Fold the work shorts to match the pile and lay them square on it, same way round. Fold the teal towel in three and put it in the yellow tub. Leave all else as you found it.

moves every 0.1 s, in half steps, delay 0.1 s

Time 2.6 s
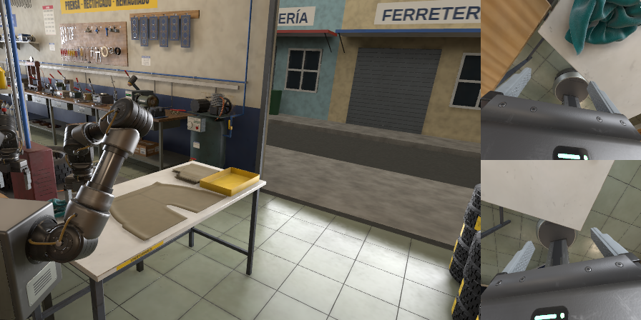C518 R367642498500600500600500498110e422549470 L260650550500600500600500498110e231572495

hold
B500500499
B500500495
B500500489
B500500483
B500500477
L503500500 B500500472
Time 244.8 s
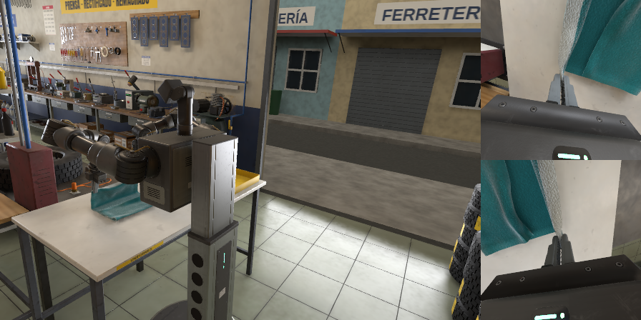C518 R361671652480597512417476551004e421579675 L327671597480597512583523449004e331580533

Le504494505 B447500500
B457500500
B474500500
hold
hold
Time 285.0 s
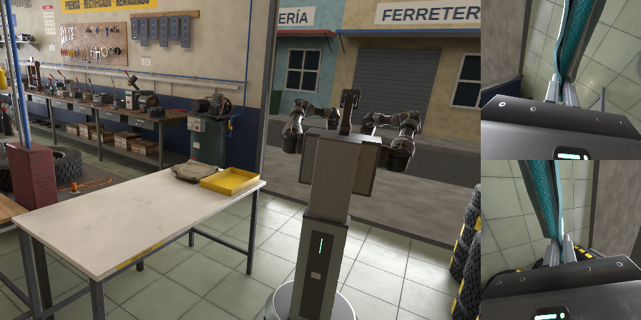C518 R716635748517588544533453582009e740562673 L664635768517588544467547418009e592561730

B510500541
B511500548
B513500554
R498500499500498500500 L497500500 B515500560
R497500500 B516501565
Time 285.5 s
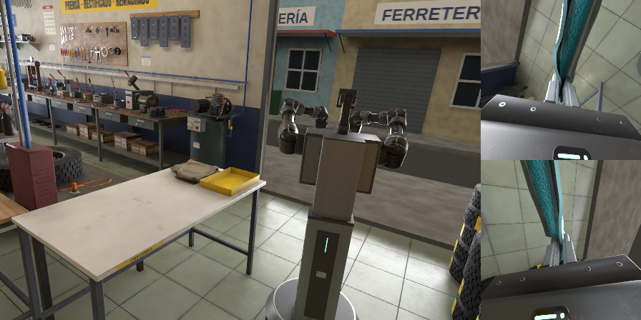C518 R693635766510588546520453586009e728562698 L638635777510588546481547414009e573561728

L496502502 B517501571
B518501576
B519501579
R498498499 B520501582
B521501586
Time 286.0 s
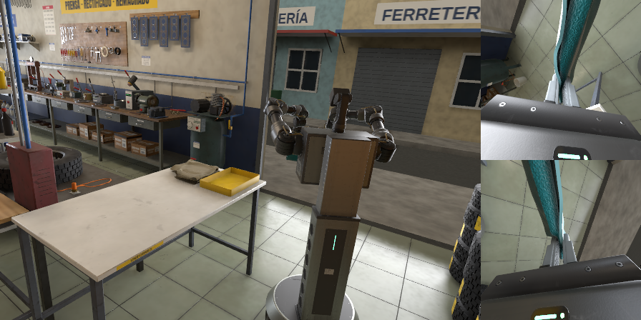C518 R650635786497588547496453588009e702562730 L595635783498588547504547412009e544562717

R498500499498498499500 B521502588
R498500499 L498498499500498500500 B522502591
B522502591
B521502589
B521502589
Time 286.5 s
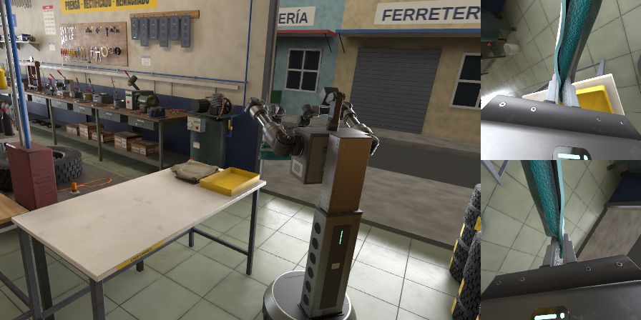C518 R595636795483589543468454583009e661562757 L543635775483588544531547417009e515561696

B521502587
B521502586
L498502499501498498500 B520502582
B520502579
L501498498 B519502575
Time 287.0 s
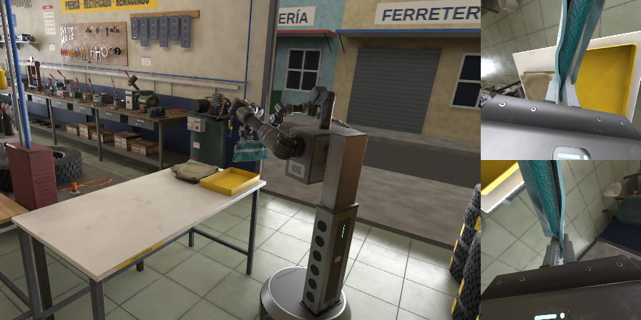C518 R541636786471589536445454569009e616562770 L498635751471588537555547431009e495562668

B517501571
R503498500 B516501564
L503498500 B515501560
B513501555
R502500501 B511501549
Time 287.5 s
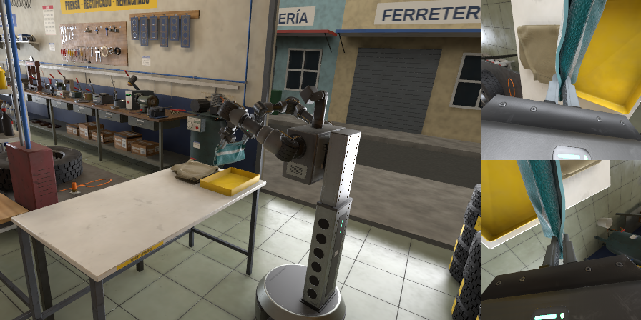C518 R503635768463589528430454554009e581562771 L469635724463588529570547446009e486562643

L503500500 B510501541
B509501534
L503498502 B507501526
R503500502 B504501519
B502501511
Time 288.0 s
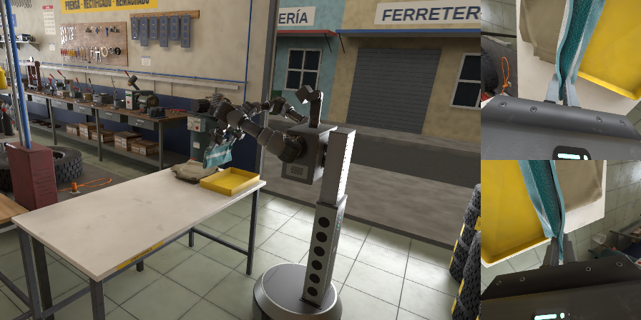C518 R484635755460589523424454545009e563562768 L457635707460588524576547455009e484562631

R506498502 L503498502
hold
hold
R499500502500500500500
hold
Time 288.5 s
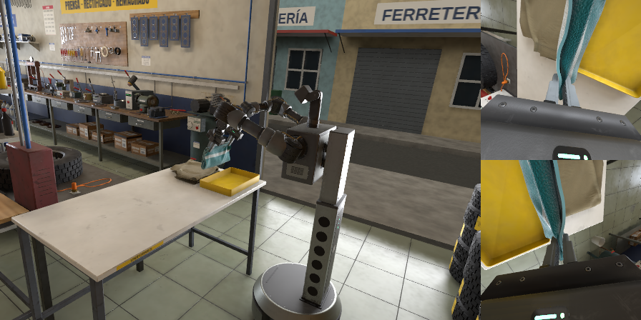C518 R484635754459589523423454544009e562562768 L456635706459588523577547456009e484562631

hold
hold
hold
B500500500
hold
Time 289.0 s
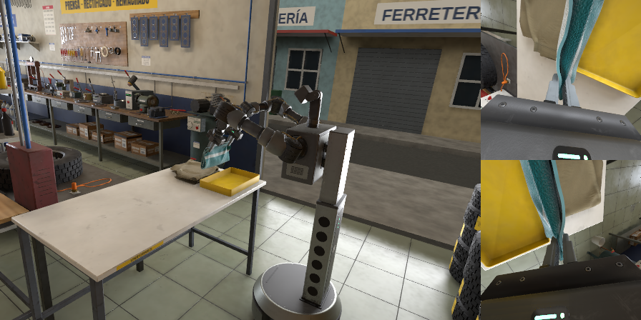C518 R483635754459589523423453544009e562562768 L456635706459588523577547456009e484562630

hold
hold
hold
hold
hold
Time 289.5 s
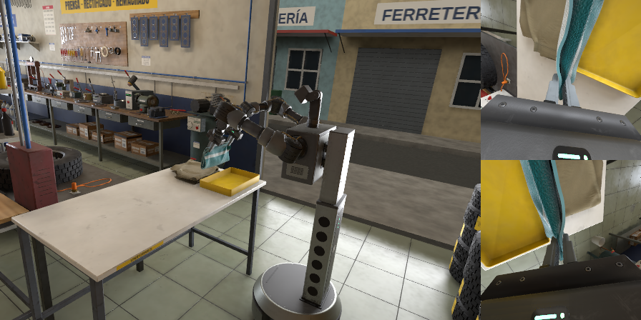C518 R483635754459589523423453544009e562562768 L456635706459588523577547456009e484562630

hold
hold
R508506503 L505506504
R515514506500500500500 L510514507500500500500
R523524510500502500500 L519524512500502500500
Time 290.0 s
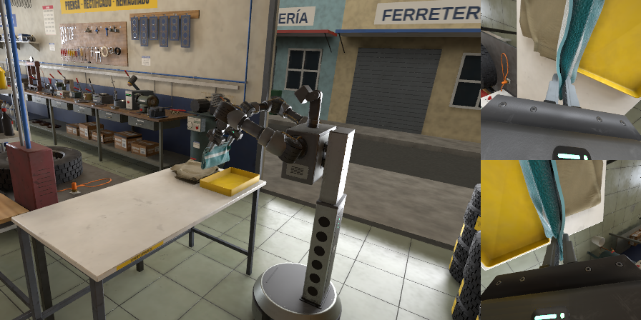C518 R484636754459588523423453544009e563563769 L456636706459588523577547456009e484562631

R527530510 L520530513
R527532510501502498500 L520534513500502500500
R526534509 L517534510500502500500
R521536506501502498500 L517536508500502500500
R518538503500502500500 L512538504500502500500
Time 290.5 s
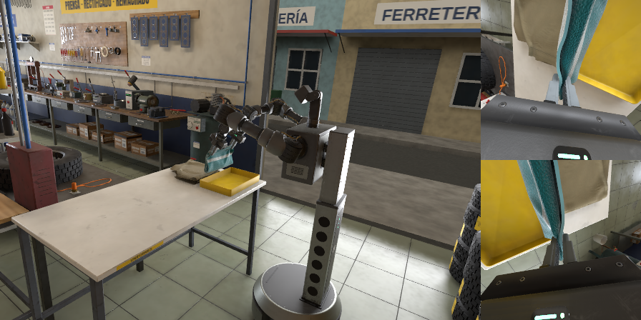C518 R490643757460588524424453545009e565567774 L461643709460588524576547454009e484567635

R512538501 L509540502
R506540499 L504540498
R504542498 L502540497
R502544497 L502542497501500498500
R504544498 L504544498
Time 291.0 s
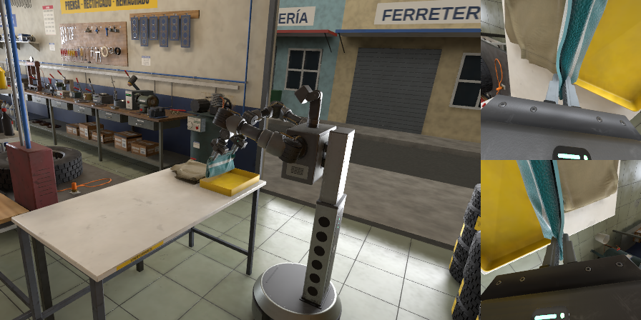C518 R492653757460588524425453546009e564573776 L462653709460588524575547454009e482573636

R505542496e491520498 L505542496
R508538496502500501500 L508540493
R513534492 L512534491500500503500e498514503
R518532489503500502500 L517532488502500504500
R524530485 L524530485
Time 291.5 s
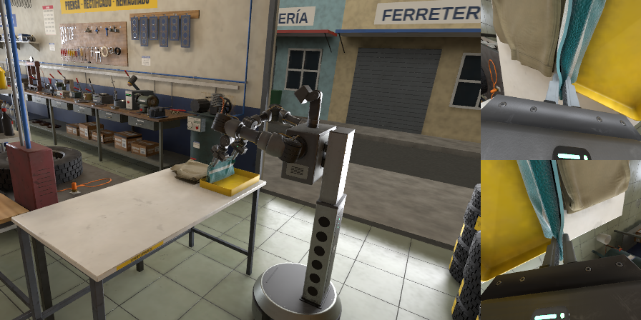C518 R493662756460588525425452546009e563578776 L464662708460588525575548454009e481578636

R529530482502500504500 L527530480503498502500
R529528482502500504500 L529528482503498502500
R529528482 L529528482502500504500
R528526483503498502500 L528526483
R528526483 L528526483502500504500
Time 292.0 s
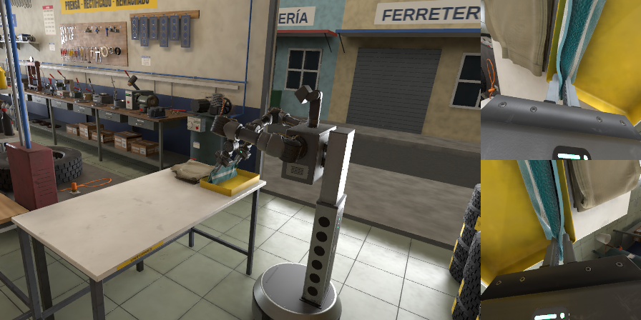C518 R500669752457587526426450546009e562582777 L470669704457586527573550454009e480582635

R528526483503500502500 L526526482
R529528482502500504500 L527528480502498504500
R528528483502500504500 L526528482502498504500
R526528485502500504500 L528528483502500504500
R526528485503500502500 L526528485502500504500e503514510
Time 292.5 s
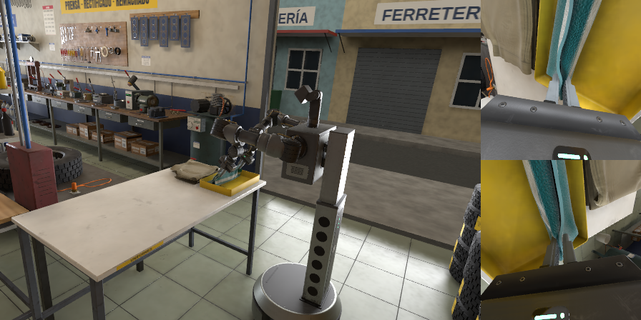C518 R506676748455585527428447545009e560587776 L477676700455585528572553455009e480587637

R526528485503500502500 L525528484502500504500e505514514
R525528484505500504500 L525528484504500505500
R525530484504500505500 L525530484
R525530484504500505500e482522481 L525530484504500505500
R524530485504500505500e483520480 L522532484
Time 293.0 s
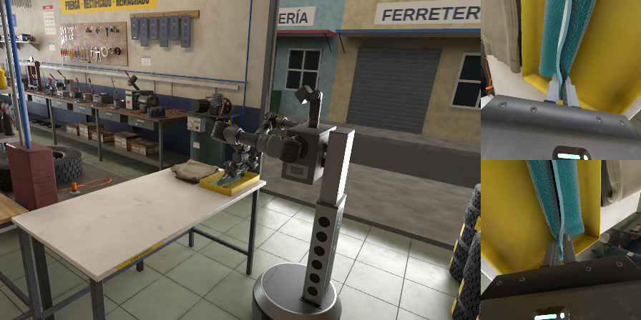C518 R512683744453583529429444544009e557592773 L483683697453583529570556456009e480591640

R524530485504500505500e479510472 L522530484504500505500
R521530488e476502469 L521530486502498504500
R518528489503500502500e480506470 L518528489502498504500
R513522492e486510479 L513522492
R512518494502500501500e491516488 L508516493
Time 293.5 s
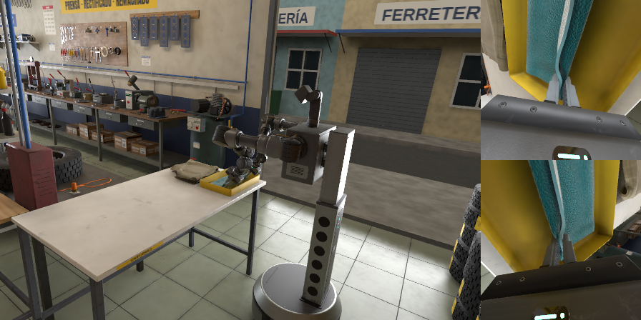C518 R517690741450581531431441543009e552594767 L488690693450581530569558457009e482597644

Re495510494 L505510496502500501500
hold
L501502498
hold
hold
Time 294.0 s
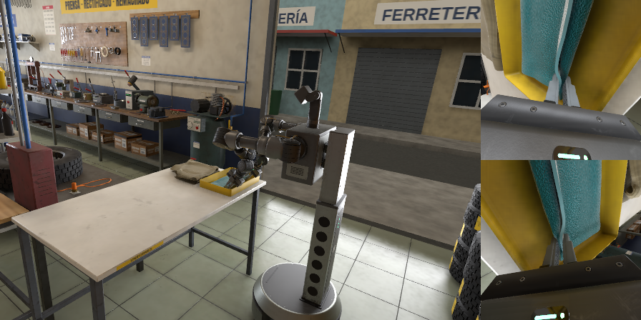C518 R518691740450581531431441542009e552595766 L489691693450581531569559458009e482598644

hold
R500500500500500500510 L500500500500500500510
R500500500500500500509 L500500500500500500509
hold
hold
hold
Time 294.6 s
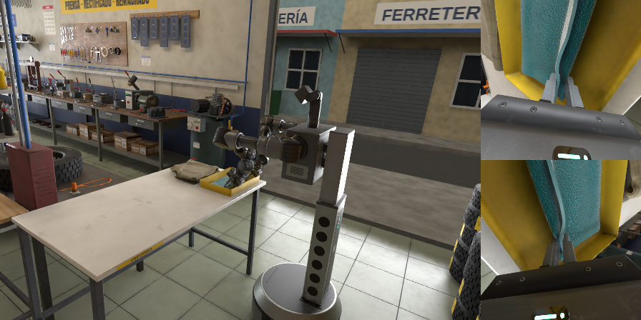C518 R518691741450581531431441543014e552595766 L489691693450581531569559458018e482598644

hold
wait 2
R500498500500500500505 L500498500498500499505
R500494500498500499500 L498494499
R500490500497500498511 L498488499498500496511
R500486500496500495500 L500484500498500496500
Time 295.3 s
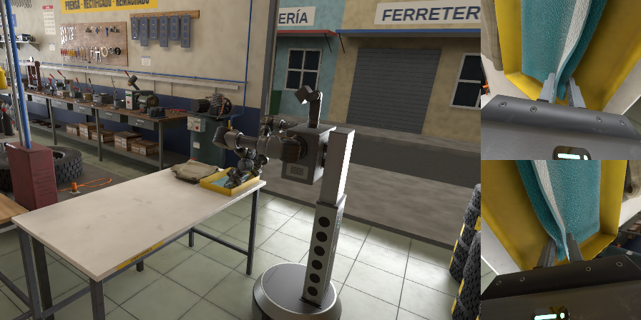C518 R518690741451581531431442543029e553595767 L488690693451582530569558457029e482597643

R504482498496500495503 L504482498496500495500
R508482496495500494500 L509484494495500494500
R512484494496500492500 L510484493496500492505
R512484491496500492500 L512484494496500492500
R512482491496500492503 L510482493495500494500
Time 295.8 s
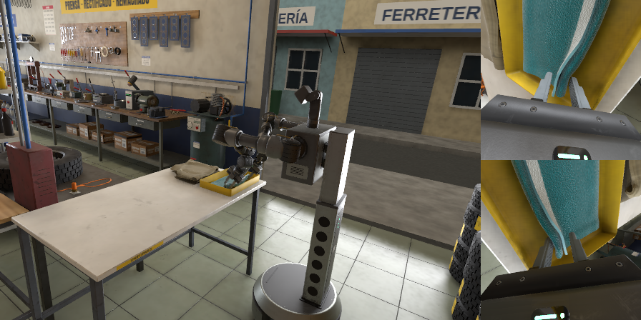C518 R520686740455585528428447545032e554590769 L490686692455585528572553455034e481593642

R512482491495500494500 L512482491495500494500
R512482494495500494500 L510482493495500494500e501474498
R509484494496500495500 L512484494496500495500e503468500
R508482496496500495500 L509482494496500495503e503470500
R506484495496500495500 L508482496498500493500e502474497
